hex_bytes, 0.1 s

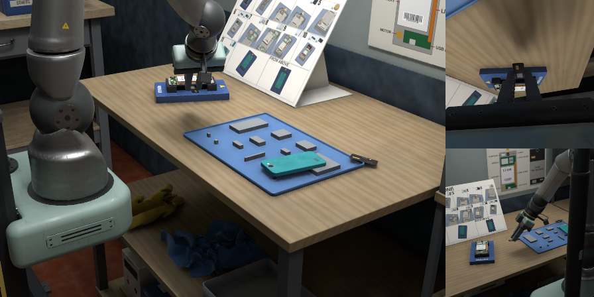R -67 449 1336, -15 81 57, -97 -1 -25, 15. Camera 531, 0 42 91, 100 0 0

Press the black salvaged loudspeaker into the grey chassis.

6FB8378B082F803828E9C
